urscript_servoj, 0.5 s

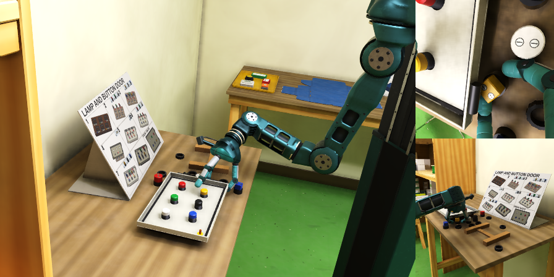R joints 44 8 99 67 -85 111, 472 -138 23, 40 28 -87, -72 -49 -49, 83, tips 0 -87 152, 27 16 152, -27 16 153. Torso joints 696. Base. Camera 885 901 696, -31 -85 -42, -95 30 9
servoj([0.7615, 0.1401, 1.7271, 1.1621, -1.4879, 1.9287])
rq_move(111)
set_thumb([0.000, -0.087, 0.152])
set_index([0.027, 0.016, 0.152])
set_middle([-0.027, 0.016, 0.153])
set_torso([0.696])
set_base([0.000, 0.000, 0.0000])

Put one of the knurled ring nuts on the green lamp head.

servoj([0.7603, 0.1396, 1.7277, 1.1626, -1.4865, 1.9284])
rq_move(118)
set_thumb([0.000, -0.090, 0.151])
set_index([0.023, 0.013, 0.153])
set_middle([-0.023, 0.013, 0.154])
set_base([0.000, 0.000, -0.0004])
